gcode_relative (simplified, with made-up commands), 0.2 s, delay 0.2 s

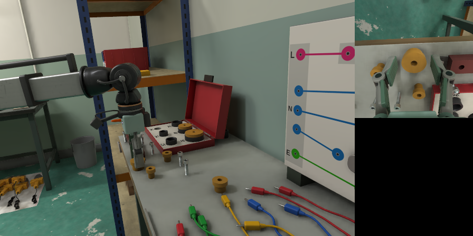R 692 -235 32, 0 0 -100, 1 100 0, 57. Camera 611 -871 310, 30 92 -26, 94 -33 -8

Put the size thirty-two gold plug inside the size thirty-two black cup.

G91 G1 X0.0 Y0.0 Z0.0 A0.0 B0.0 C0.0 S17.3
